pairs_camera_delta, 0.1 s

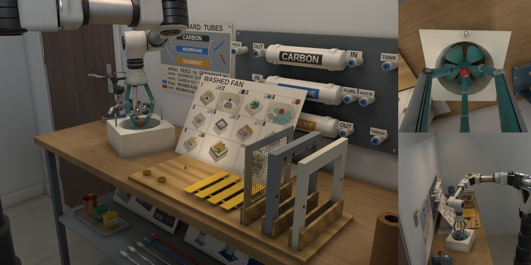R -222 -36 1427, 1 94 33, 4 -33 94, 22, tips 0 -16 199, 14 8 200, -16 10 199. Base. Camera 513, -1 -95 -32

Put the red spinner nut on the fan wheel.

position x=+0 y=+2 z=+1 grip=-15 thumb thumb_x=+0 thumb_y=+7 thumb_z=-2 index index_x=-11 index_y=-4 index_z=-4 middle middle_x=+10 middle_y=-7 middle_z=-3 | base forward=+0 left=+0 turn_left=+0.0
